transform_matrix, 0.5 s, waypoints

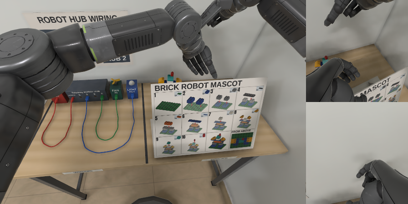R 653 -279 371, 32 56 -76, 87 -50 0, 40, tips 15 9 124, 15 84 125, 6 44 74, -10 40 66, -22 39 60. L 454 -274 292, -36 -56 -75, -93 20 29, 44, tips 15 -17 124, 21 -76 125, 4 -76 125, -12 -77 122, -28 -78 110. Base. Head -9 45. Camera 97 -16 571, 66 -11 -74, -16 -99 1
right matrix: 0.382 0.866 0.323 0.653 0.662 -0.500 0.558 -0.279 0.645 0.001 -0.764 0.371; gripper: 0.040; thumb: 0.015 0.009 0.124; index: 0.015 0.084 0.125; middle: 0.006 0.044 0.074; ring: -0.010 0.040 0.066; little: -0.022 0.039 0.060
left matrix: 0.009 -0.935 -0.356 0.454 -0.806 0.204 -0.556 -0.274 0.592 0.292 -0.751 0.292; gripper: 0.044; thumb: 0.015 -0.017 0.124; index: 0.021 -0.076 0.125; middle: 0.004 -0.076 0.125; ring: -0.012 -0.077 0.122; little: -0.028 -0.078 0.110
base: 0.000 0.000 0.000
head: -0.158 0.784

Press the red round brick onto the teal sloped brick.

right matrix: 0.382 0.866 0.323 0.653 0.662 -0.500 0.558 -0.279 0.645 0.001 -0.765 0.371; thumb: 0.016 0.009 0.124; middle: 0.007 0.044 0.074
left matrix: 0.009 -0.935 -0.355 0.428 -0.805 0.204 -0.557 -0.236 0.593 0.291 -0.751 0.334; index: 0.022 -0.077 0.125; little: -0.028 -0.079 0.110
head: -0.157 0.783
